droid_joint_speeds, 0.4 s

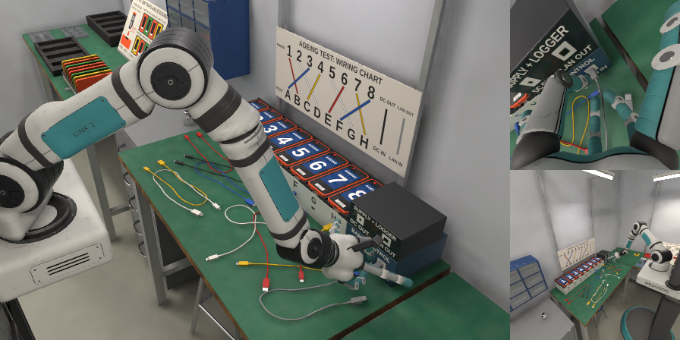R joints 33 51 105 127 33 25, 669 -270 81, 77 1 -64, -64 -1 -77, 28, tips 0 -22 146, 113 -37 129, 13 17 147, -13 18 147, -113 -37 129. Torso joints 737. Base. Camera 74 -789 861, 42 71 -57, 86 -52 -1

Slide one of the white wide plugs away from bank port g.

[-0.01, 0.00, 0.00, 0.01, 0.00, 0.00, 0.82, 0.000, 0.000, 0.000, 0.000, 0.000, 0.000, 0.000, 0.000, 0.000, 0.000, 0.000, 0.000, 0.000, 0.000, 0.000, 0.000, 0.000, 0.000, 0.000]
